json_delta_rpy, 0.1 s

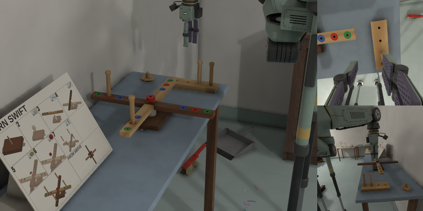R 608 -88 225, 1 0 -100, -9 -100 0, 44. Base. Camera -57 1765 898, 36 -82 -44, -92 -39 -1

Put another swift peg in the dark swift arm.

{"arm": {"position": {"x": -9.6, "y": -12.6, "z": -11.4}, "rotation": {"roll": -0.1, "pitch": 0.0, "yaw": 1.8}}}
